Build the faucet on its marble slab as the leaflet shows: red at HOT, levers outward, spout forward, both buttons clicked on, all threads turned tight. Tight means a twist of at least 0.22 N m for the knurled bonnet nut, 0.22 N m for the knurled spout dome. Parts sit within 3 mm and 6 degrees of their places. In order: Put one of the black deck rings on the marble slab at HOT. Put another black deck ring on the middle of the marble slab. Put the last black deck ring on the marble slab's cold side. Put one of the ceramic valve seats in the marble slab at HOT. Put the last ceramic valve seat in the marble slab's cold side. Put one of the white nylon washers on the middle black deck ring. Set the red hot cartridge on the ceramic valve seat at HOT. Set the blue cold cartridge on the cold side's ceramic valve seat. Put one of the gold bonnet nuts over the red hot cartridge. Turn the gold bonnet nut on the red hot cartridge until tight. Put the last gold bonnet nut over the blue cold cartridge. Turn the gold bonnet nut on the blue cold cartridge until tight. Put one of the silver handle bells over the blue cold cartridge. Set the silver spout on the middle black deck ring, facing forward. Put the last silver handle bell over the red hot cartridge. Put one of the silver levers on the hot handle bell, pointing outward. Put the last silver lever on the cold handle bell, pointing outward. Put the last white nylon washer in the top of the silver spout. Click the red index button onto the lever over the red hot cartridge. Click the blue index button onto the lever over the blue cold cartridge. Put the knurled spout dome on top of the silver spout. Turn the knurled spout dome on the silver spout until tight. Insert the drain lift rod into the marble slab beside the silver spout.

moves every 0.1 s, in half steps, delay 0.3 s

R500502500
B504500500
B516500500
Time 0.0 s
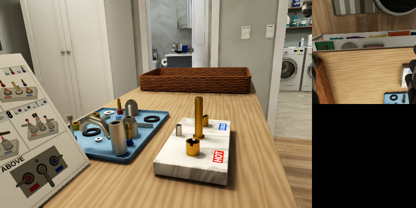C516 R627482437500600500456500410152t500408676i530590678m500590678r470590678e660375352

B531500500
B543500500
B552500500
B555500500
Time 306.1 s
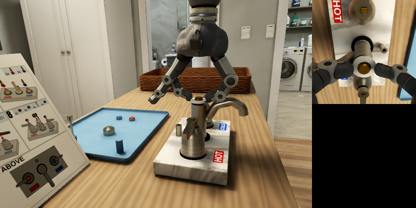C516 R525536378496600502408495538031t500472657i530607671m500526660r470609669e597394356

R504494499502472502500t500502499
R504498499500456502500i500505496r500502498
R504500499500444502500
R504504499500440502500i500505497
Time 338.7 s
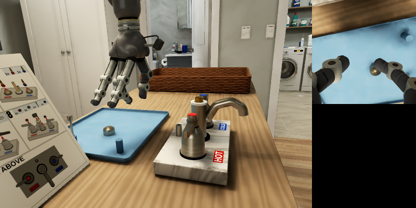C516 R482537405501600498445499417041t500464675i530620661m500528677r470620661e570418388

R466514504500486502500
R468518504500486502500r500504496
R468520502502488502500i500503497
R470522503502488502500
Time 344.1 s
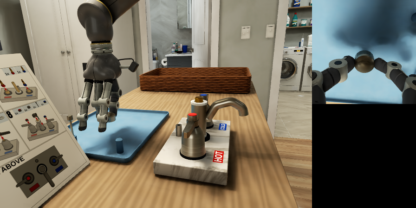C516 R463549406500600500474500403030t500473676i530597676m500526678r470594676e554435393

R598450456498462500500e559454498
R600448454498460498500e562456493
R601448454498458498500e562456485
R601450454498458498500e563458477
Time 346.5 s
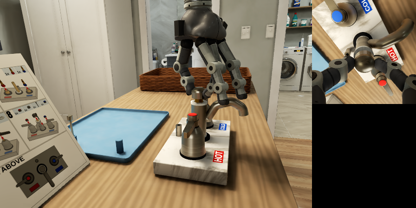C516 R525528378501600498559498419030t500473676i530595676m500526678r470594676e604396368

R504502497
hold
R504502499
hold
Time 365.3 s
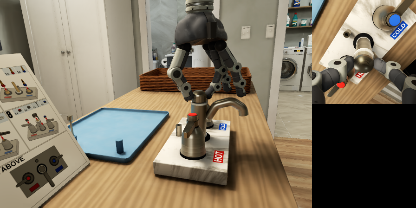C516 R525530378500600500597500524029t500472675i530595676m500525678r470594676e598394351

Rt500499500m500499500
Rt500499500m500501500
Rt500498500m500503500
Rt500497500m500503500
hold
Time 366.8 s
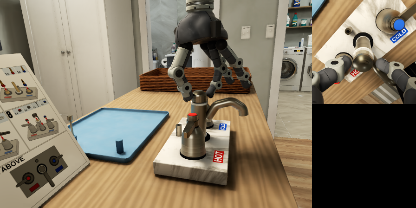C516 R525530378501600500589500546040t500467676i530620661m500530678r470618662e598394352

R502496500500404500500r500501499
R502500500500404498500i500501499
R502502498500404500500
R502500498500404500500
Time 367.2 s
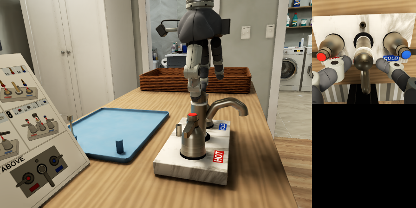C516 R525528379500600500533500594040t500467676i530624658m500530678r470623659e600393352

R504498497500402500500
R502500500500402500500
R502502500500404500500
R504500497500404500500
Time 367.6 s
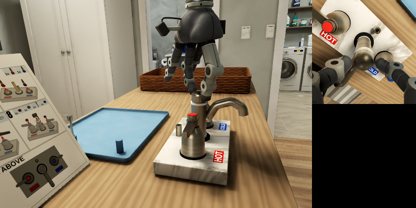C516 R525528378500600500451500587040t500467676i530623658m500530678r470623659e600393353

R504500497500404500500e478508536
R502500498500404500500
R502500500500404500500
R504500497500404500500
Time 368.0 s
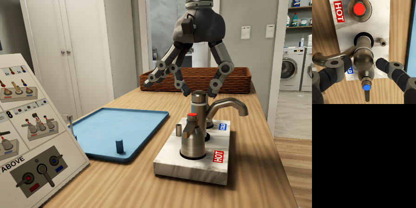C516 R525528378500600500404500529040t500467676i530623658m500530678r470623659e600393354

R504502497500404500500
R504506499500404500500
R504508499500404500500
R504508497500404500500
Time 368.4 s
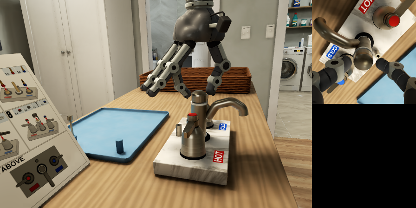C516 R525528378500600500407500464040t500467676i530623658m500530678r470623659e601393355

R504504497500426500500
R504502499500466500500
R504500499
hold
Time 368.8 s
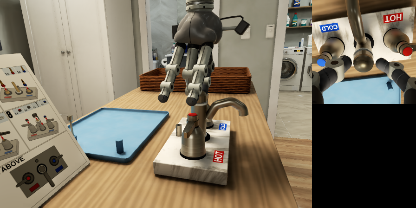C516 R525530378500600500457500410040t500467676i530623658m500530678r470623659e600394358

hold
Rt500506500m500495500
hold
Rm500495500
Rt500500499m500494500
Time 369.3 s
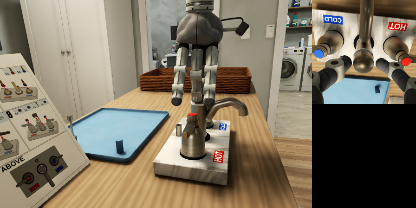C516 R525530378500600500471500404040t500467676i530623658m500530678r470623659e600394359

Rt500507498i500500499m500490497r500500499
Rt500513496i500496503m500481493r500497503
Rt500519494i500493506m500474489r500493505
Ri500493505r500492506
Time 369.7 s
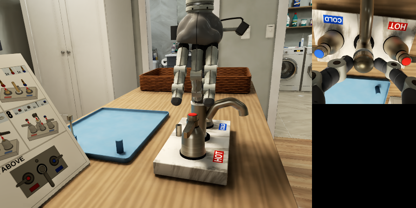C516 R525530378500600500471500404032t500470676i530623659m500526679r470622659e600394359

R504498497500522500500t500519494i500495504m500474490r500492506
R502498498500562500500i500495503r500492505
R502498498500588500500i500493504r500492505
R502498498500596502500t500518494r500492505
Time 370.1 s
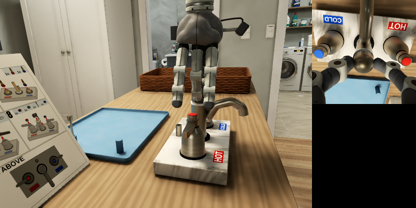C516 R525530378500600500468500405029t500472676i530613667m500525678r470614665e600394359

R502500500500596502500i500493504r500492505
R502498500500598500500i500492504r500493504
R502498500500598500500
R502500500500596502500i500494503
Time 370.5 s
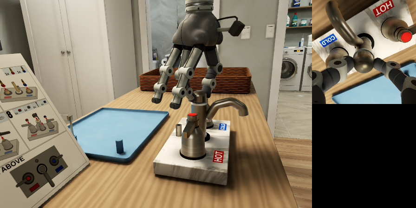C516 R525530378500600501416500446029t500472676i530606671m500525678r470605672e599394357

R504500499500596502500i500495502r500498501
R504498499500596500500
R504498499500596500500
R504500499500598502500
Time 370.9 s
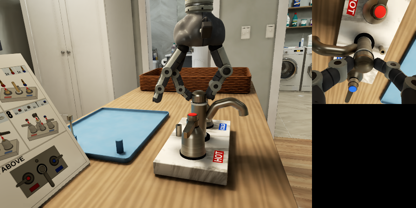C516 R525530378500600501402500518029t500472676i530598675m500525678r470599675e599394355

R504500499500598502500
R504498499500596500500e475510521
R504498499500596500500
R504500501500596502500
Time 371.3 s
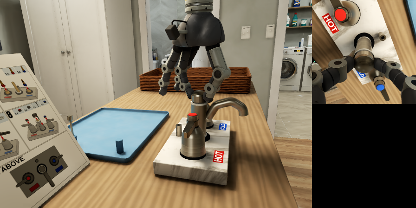C516 R525530378501600500442500581029t500472676i530595676m500525678r470598675e598394354

R504500499500596502500
R504498499500596500500
R504500499500596500500
R506500499500598500500
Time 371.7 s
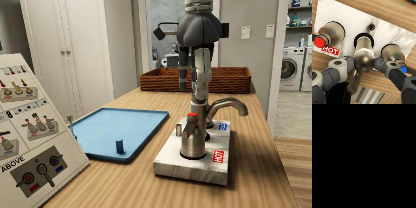C516 R525530378500600500522500597029t500472676i530595676m500525678r470598675e598394353

R506498499500598500500
R506500499500596500500
R506500499500574500500
R504498499500534500500
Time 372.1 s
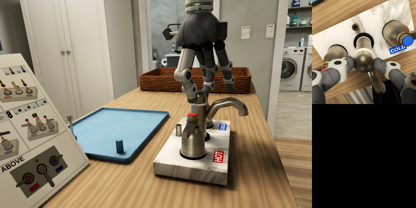C516 R525530378500600499578500563029t500472676i530595676m500525678r470598675e598394352

hold
hold
Rt500514496m500480493
Rt500505499m500493498
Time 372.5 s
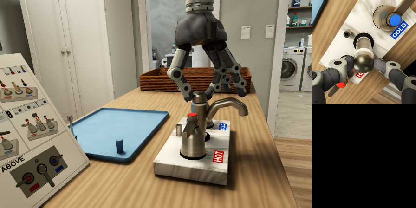C516 R525530378500600499597500524029t500472676i530595676m500525678r470598675e597394351

Rt500499500m500501500
Rt500498500m500502500
R504500497t500497500m500503500
Rt500497500m500504500
Rt500496499i500514493r500513492
Rt500498499i500517491r500519488
Ri500517490r500520487
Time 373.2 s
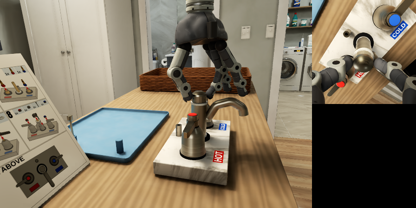C516 R525530378500600499597500525036t500469676i530595676m500528678r470598675e598394351

Ri500516489r500514489
R504500499500494500500i500513490r500508493
R502498500500458500500i500509493r500505496
R502496500500420500500r500503497
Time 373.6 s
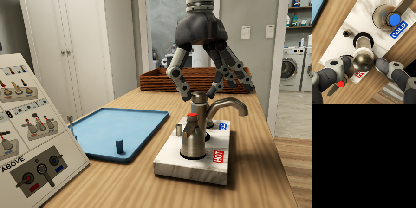C516 R525530378500600499597500525041t500466676i530612667m500530679r470618663e598394351

R502496500500406500500i500502498
R502496500500404502500r500501499
R502496500500404502500i500501499
R502496500500404500500
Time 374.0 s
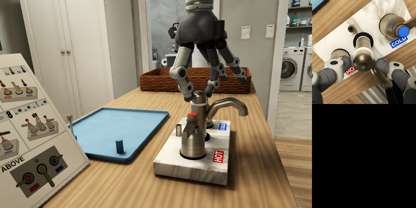C516 R525530378501600499579500562041t500466676i530624658m500530679r470624658e598394351

R502498498500402500500
R502500498500402500500
R502500500500404500500
R502500500500404500500
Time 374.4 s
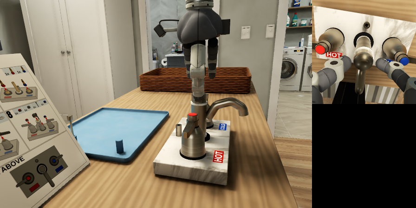C516 R525529379500600500515500599041t500466676i530625657m500531679r470625656e599393352

R502500498500404500500e477508532
R504500497500404500500
R504500499500404500500
R502500498500404500500
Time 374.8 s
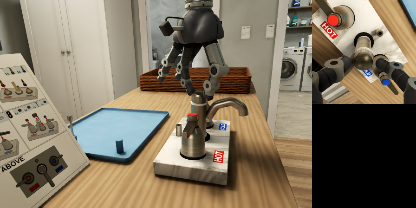C516 R525529379500600500442500582041t500466676i530625657m500531679r470625657e599393353

R502500498500404500500
R504500497500404500500
R504502499500404500500
R504502499500404500500
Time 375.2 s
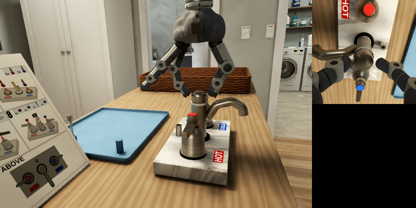C516 R524528378500600500402500520041t500466676i530625657m500531679r470625657e600393354

R504504497500404500500
R504506497500404500500
R504508499500404500500
R504506499500410500500
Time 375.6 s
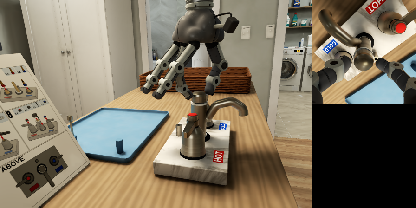C516 R525529378500600500421500439041t500466676i530625657m500531679r470625657e600394356

R504504499500446500500
R502500498500484500500
hold
hold
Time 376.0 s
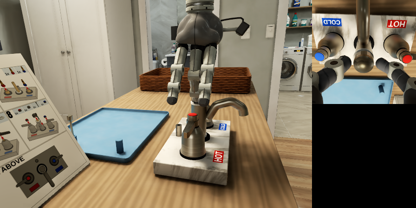C516 R525530378500600500470500405041t500466676i530625657m500531679r470625657e600394358

R504500499t500503500m500495499
Rt500504500m500494499
Rm500494500
Rt500504500m500495500
Rt500500501m500499500
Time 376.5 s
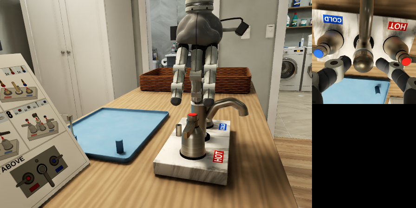C516 R525530378500600500471500404038t500467676i530625657m500528678r470625657e600394358

Rt500506498i500497503m500490496r500497503
Rt500512496i500493506m500480492r500493506
Rt500517494i500493506m500474489r500493506
R504500499500506502500i500492506m500475490r500492506
R504498499500542502500t500516495i500492506m500474490r500492506
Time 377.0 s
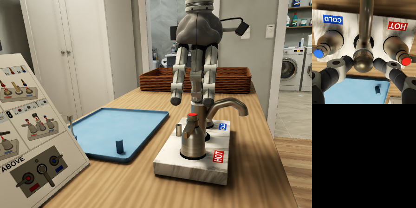C516 R525530378500600500470500404033t500470676i530625657m500526678r470624657e600394358

R504498499500578500500i500492506r500492506
R504500499498594500500i500492505r500492505
R504498499498598500500i500492505r500492505
R504498499500596500500i500492505r500492505
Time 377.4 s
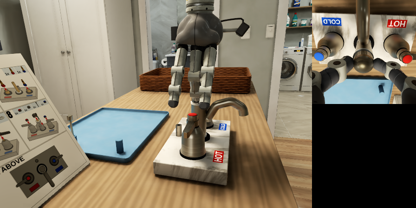C516 R525531378500600501457500410030t500471675i530615665m500524677r470615665e600394357

R504500499500596500500i500492505r500492505
R504498499500598502500
R504498499500598502500
R504500499500596500500
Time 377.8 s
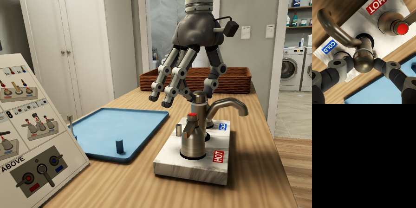C516 R525531378500600500407500462030t500472675i530605671m500525677r470605671e599394356

R504500499500596500500
R504498499500596500500
R504498499500596502500
R504500499500596502500
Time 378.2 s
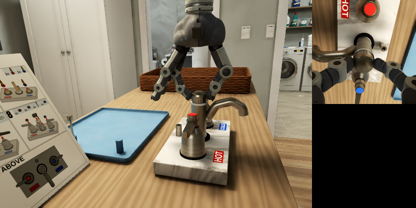C516 R525531378501600500407500537030t500472675i530600675m500525678r470600675e598394354

R504500499500596500500
R504500499500596500500e473508519
R504500499500596502500
R504498499500598502500
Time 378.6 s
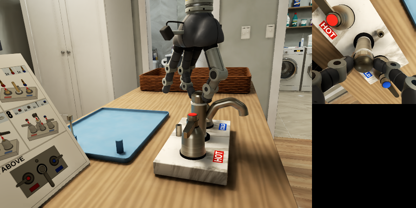C516 R525531379500600500458500591030t500472675i530599675m500525678r470600675e598394353

R504500497500596500500
R504500497500596500500
R504498497500598500500
R504500497500596500500
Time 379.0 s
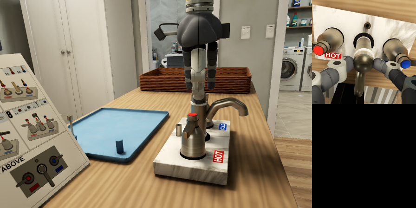C516 R525531379500600500532500595030t500471675i530599675m500524678r470600675e598394352

R504500497502590500500
R504498499502556500500
hold
hold
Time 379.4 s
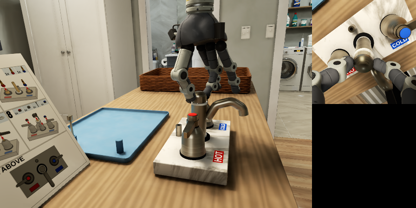C516 R525531378500600499588500547029t500471675i530599675m500524677r470600675e597394351

hold
Rt500508498m500487496
R504500499500500500500t500501500m500499500
Rt500499500m500501500
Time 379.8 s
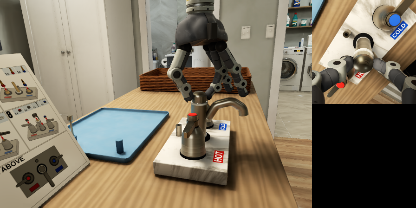C516 R525531378500600500597500524030t500471675i530599675m500524678r470600675e597394351

Rt500498500m500503500
Rt500497500m500503500
hold
R502500498
Ri500502499m500501500r500502499
R502500498500478500500t500501500i500513492m500502500r500513492
R502498500500438500500t500501500i500514491m500502500r500515491
R502496502500410500500t500501500i500513491m500502500r500514490
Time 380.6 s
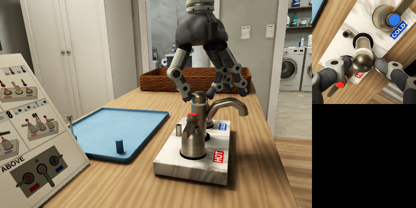C516 R525530378500600500597500524038t500467676i530600675m500528678r470600675e597394351

R502494500500402500500t500499500i500512491r500511492
R502494498500404500500t500499500i500511491r500505496
R502496498500404500500i500508493r500506495
R502498500500404500500i500505496r500505496
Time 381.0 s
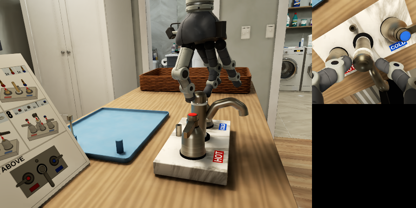C516 R525530379500600500572500569040t500467676i530614666m500530678r470615665e598394351

R502498500500404500500r500505496
R502500500500404500500
R502500500500404500500r500504496
R502500498500402500500
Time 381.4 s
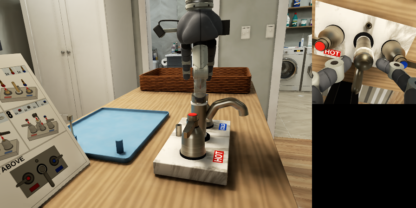C516 R525529379500600500505500600041t500467676i530625657m500531678r470620662e599393352

R504500497500402500500
R504502497500404500500e475510533
R502502498500404500500
R502500500500404500500
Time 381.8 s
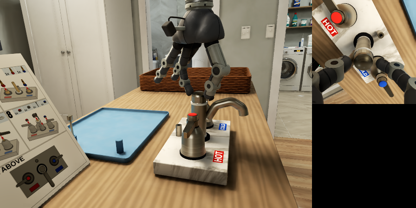C516 R525529379500600501435500576041t500467676i530625657m500531678r470624657e599393352

R504500497500404498500
R504500497500404498500
R502500500500404500500
R504502499500404500500
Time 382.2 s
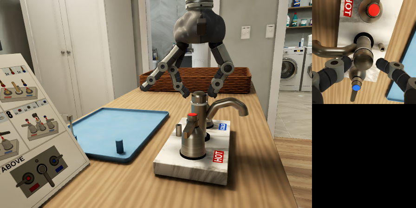C516 R525529378500600501401500510041t500467676i530625657m500531678r470625657e600393354

R504506497500404500500
R504508497500404500500
R504508499500404500500
R504504499500426500500
